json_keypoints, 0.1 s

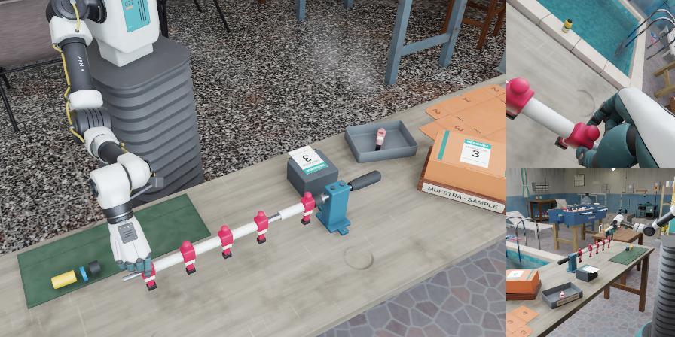R 609 -452 132, -5 2 -100, 94 -34 -5, 15, tips 15 26 124, 15 66 126, 6 46 62, -10 43 55, -22 42 51. Base. Camera 1281 -770 1060, -52 53 -67, 73 68 -2
{"arm": {"points": [614.5, -453.8, 252.3, 592.4, -446.1, 133.3, 624.9, -457.8, 131.5], "thumb": [14.6, 26.3, 124.0], "index": [15.0, 66.3, 125.6], "middle": [6.4, 45.6, 62.5], "ring": [-10.0, 43.4, 55.4], "little": [-21.9, 42.1, 50.7]}, "base": [0.0, 0.0, 0.000]}

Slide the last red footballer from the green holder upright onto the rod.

{"arm": {"points": [612.8, -454.2, 264.1, 591.6, -446.3, 145.0, 624.3, -458.0, 143.5], "thumb": [14.6, 25.3, 124.0], "index": [15.0, 67.3, 125.6], "middle": [6.4, 45.6, 62.4], "ring": [-10.2, 43.7, 55.3], "little": [-21.5, 42.1, 50.6]}, "base": [-0.1, 0.1, 0.000]}
